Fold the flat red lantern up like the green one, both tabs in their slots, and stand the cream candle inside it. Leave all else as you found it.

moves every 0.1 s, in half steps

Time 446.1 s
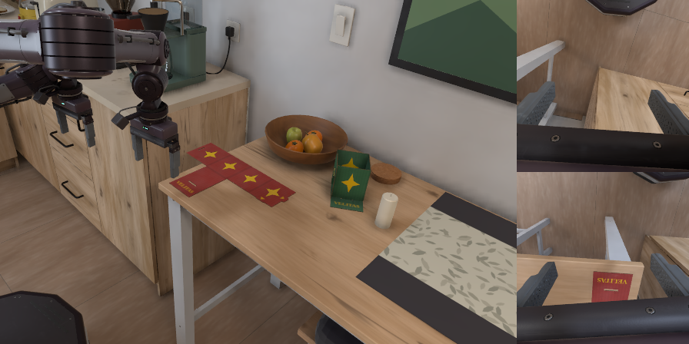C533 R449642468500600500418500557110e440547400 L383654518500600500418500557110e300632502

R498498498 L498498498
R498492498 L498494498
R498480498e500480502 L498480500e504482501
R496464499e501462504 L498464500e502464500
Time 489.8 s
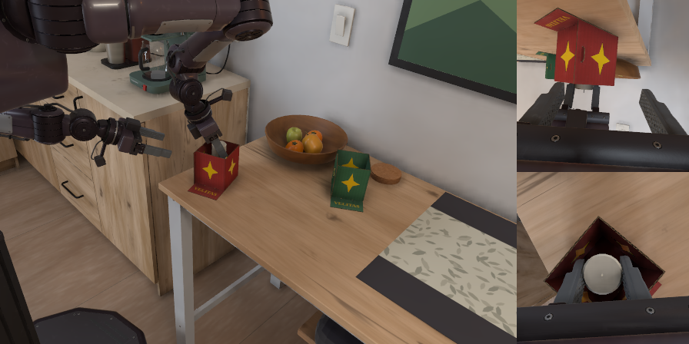C533 R487652506541590516537500407039e498543452 L450646502586540533464500593088e314611469

R498534498
R498524498
R498514498
R498508498500500500510e501514496
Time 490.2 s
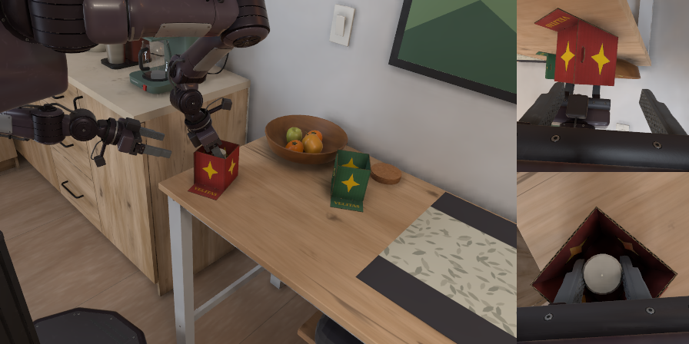C533 R487658506541590517537500407039e497546453 L450646502586540533464500593088e314611469

R498502500500500500509e505512493
hold
hold
hold
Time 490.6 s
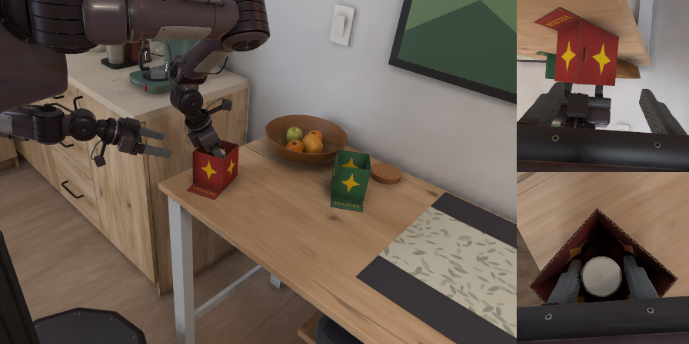C533 R487659507541590517537500407048e497548452 L450646502586540533464500593088e314611469

hold
hold
hold
R498476498
R498452498
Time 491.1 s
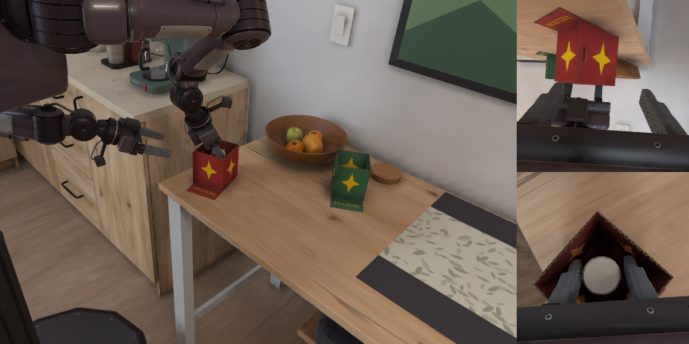C533 R487655506541590517537500407048e498547452 L450646502586540533464500593088e314611469

R498432498
R498418498
R495410495e507452484
R492414489500500500530e505450485
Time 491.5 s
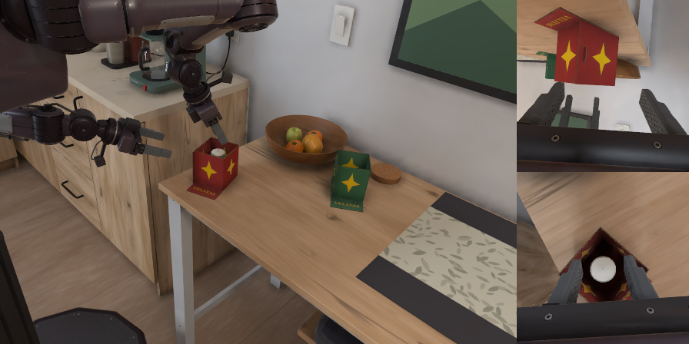C533 R486637506541590517538501407048e500538447 L450646502586540532464500593088e314611469

R485436479
R481458469500500500540e501468487
R481476469500500498540
R485486477498500498540
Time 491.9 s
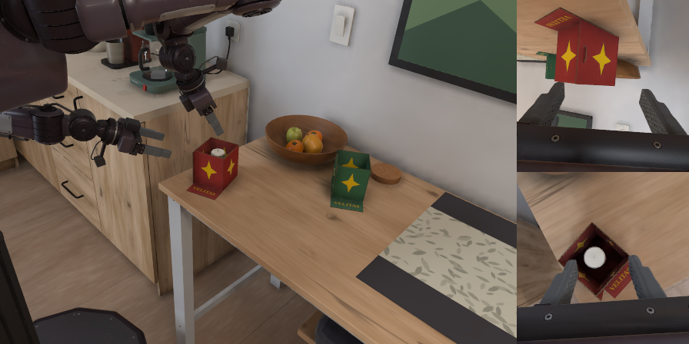C533 R483629500541590517538500407066e500531444 L450646502586540533464500593088e314611469

R491494488498500500534
R495498497
hold
hold
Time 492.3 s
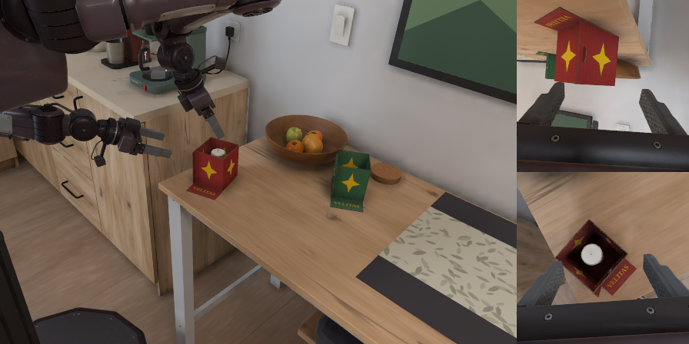C533 R482629499541590517538500407093e501530444 L450646502586540533464500593088e314611469

hold
hold
hold
hold
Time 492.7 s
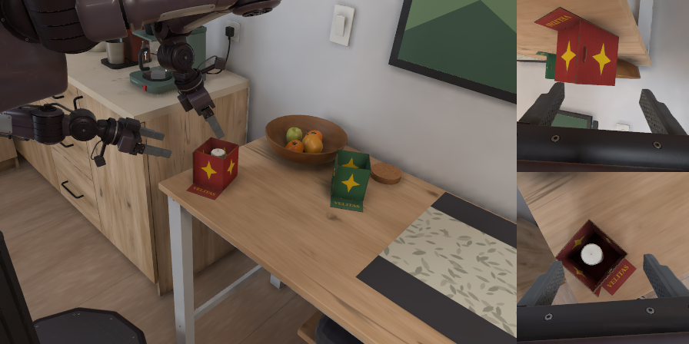C533 R482629499541590517538500407093e500530444 L450646502586540533464500593088e314611469

hold
hold
hold
hold
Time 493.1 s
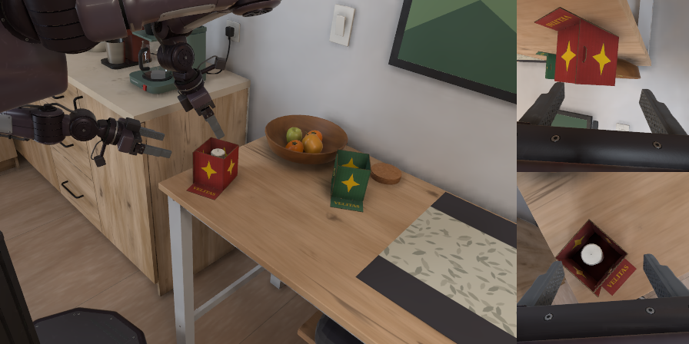C533 R482629499541590517538500407093e500530444 L450646502586540533464500593088e314611469

done
